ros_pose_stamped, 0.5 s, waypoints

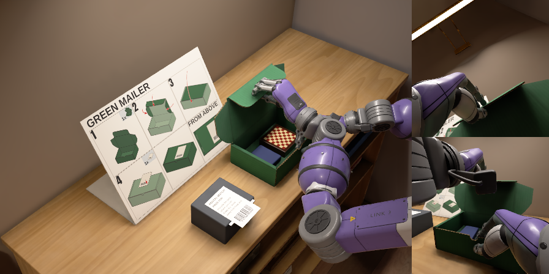R 519 -61 56, 28 56 -78, 95 -8 29, 2, tips 16 38 124, 21 56 126, 5 54 125, -12 52 122. L 647 -38 207, 89 -15 -43, -43 4 -90, 6, tips 15 -36 124, 22 -57 127, 4 -58 125, -13 -56 122. Base. Camera 150 934 1035, 42 -60 -68, -82 -58 0
right_pose: {position: {x: 0.5187, y: -0.0611, z: 0.0556}, orientation: {x: -0.664, y: -0.671, z: -0.314, w: 0.101}}
right_gripper: {position: 0.0020}
right_thumb: {thumb_x: 0.0160, thumb_y: 0.0383, thumb_z: 0.1242}
right_index: {index_x: 0.0213, index_y: 0.0563, index_z: 0.1264}
right_middle: {middle_x: 0.0046, middle_y: 0.0544, middle_z: 0.1247}
right_ring: {ring_x: -0.0124, ring_y: 0.0523, ring_z: 0.1218}
left_pose: {position: {x: 0.6474, y: -0.0384, z: 0.2073}, orientation: {x: -0.557, y: 0.635, z: -0.413, w: 0.340}}
left_gripper: {position: 0.0064}
left_thumb: {thumb_x: 0.0151, thumb_y: -0.0357, thumb_z: 0.1243}
left_index: {index_x: 0.0218, index_y: -0.0565, index_z: 0.1267}
left_middle: {middle_x: 0.0036, middle_y: -0.0575, middle_z: 0.1255}
left_ring: {ring_x: -0.0127, ring_y: -0.0557, ring_z: 0.1223}
base: {forward: 0.0000, left: 0.0000, turn_left: 0.000}

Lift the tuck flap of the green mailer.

right_pose: {position: {x: 0.5141, y: -0.0726, z: 0.0708}, orientation: {x: -0.661, y: -0.675, z: -0.313, w: 0.098}}
right_gripper: {position: 0.0225}
right_thumb: {thumb_x: 0.0154, thumb_y: 0.0282, thumb_z: 0.1242}
right_index: {index_x: 0.0211, index_y: 0.0659, index_z: 0.1251}
right_middle: {middle_x: 0.0046, middle_y: 0.0649, middle_z: 0.1246}
right_ring: {ring_x: -0.0124, ring_y: 0.0653, ring_z: 0.1217}
left_pose: {position: {x: 0.6107, y: -0.0122, z: 0.2277}, orientation: {x: -0.587, y: 0.665, z: -0.366, w: 0.281}}
left_gripper: {position: 0.0309}
left_thumb: {thumb_x: 0.0151, thumb_y: -0.0257, thumb_z: 0.1246}
left_index: {index_x: 0.0214, index_y: -0.0727, index_z: 0.1241}
left_middle: {middle_x: 0.0046, middle_y: -0.0723, middle_z: 0.1247}
left_ring: {ring_x: -0.0126, ring_y: -0.0692, ring_z: 0.1213}
base: {forward: 0.0003, left: -0.0002, turn_left: 0.000}
